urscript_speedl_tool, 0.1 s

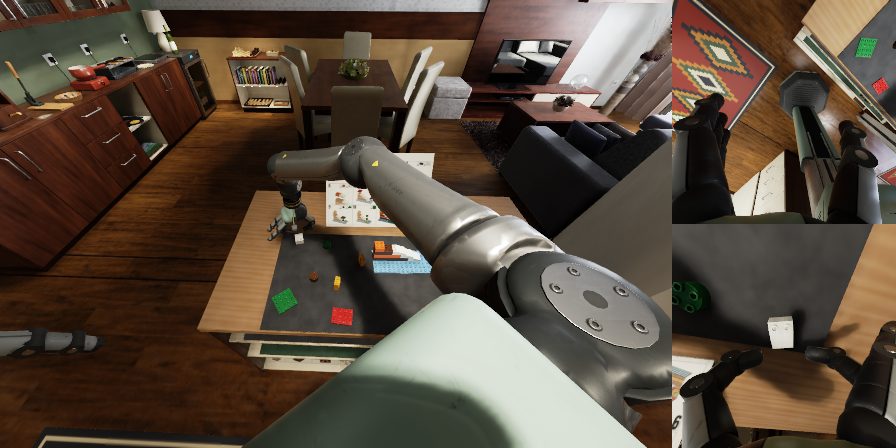R -149 666 561, -2 100 -1, -97 -2 -23, 44, tips 0 -32 129, 23 102 129, 0 30 131, -23 102 129. L -370 306 35, 1 100 0, 84 -1 54, 126, tips 0 76 145, 23 -74 147, 0 -74 147, -23 -74 147. Base. Head -33 48. Camera 723, 0 74 67, 100 0 0

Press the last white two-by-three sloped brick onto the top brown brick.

speedl(in_tool([-0.001, -0.008, 0.065, 0.00, 0.00, 0.03]), a=5) # right
rq_move(166) # right
set_thumb([0.000, 0.000, 0.000]) # right
set_index([0.000, 0.000, 0.000]) # right
set_middle([0.000, 0.000, 0.000]) # right
set_ring([0.000, 0.000, 0.000]) # right
speedl(in_tool([0.000, 0.000, 0.000, 0.00, 0.00, 0.00]), a=5) # left
rq_move(0) # left
set_thumb([0.000, 0.000, 0.000]) # left
set_index([0.000, 0.000, 0.000]) # left
set_middle([0.000, 0.000, 0.000]) # left
set_ring([0.000, 0.000, 0.000]) # left
set_base([0.000, 0.000, 0.00])
set_head([0.00, 0.00])
